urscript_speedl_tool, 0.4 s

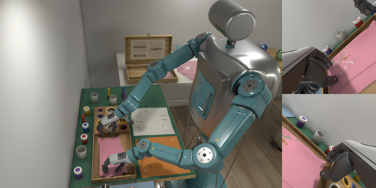R -152 862 812, -12 99 -2, -98 -12 -15, 34, tips 15 23 124, 21 71 125, 4 72 125. L -104 902 612, -30 95 -5, 94 31 14, 32, tips 15 -24 124, 21 -71 126, 4 -71 126. Base. Camera 1696, 2 59 81, 100 -4 0

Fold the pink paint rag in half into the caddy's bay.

speedl(in_tool([0.000, 0.000, 0.000, 0.00, 0.00, 0.00]), a=5) # right
rq_move(165) # right
set_thumb([0.000, 0.000, 0.000]) # right
set_index([0.000, 0.000, 0.000]) # right
set_middle([0.000, 0.000, 0.000]) # right
speedl(in_tool([-0.001, -0.007, -0.024, 0.01, -0.02, 0.04]), a=5) # left
rq_move(157) # left
set_thumb([0.000, 0.002, 0.002]) # left
set_index([0.000, 0.000, 0.000]) # left
set_middle([0.000, 0.000, 0.000]) # left
set_base([0.000, 0.000, 0.000])
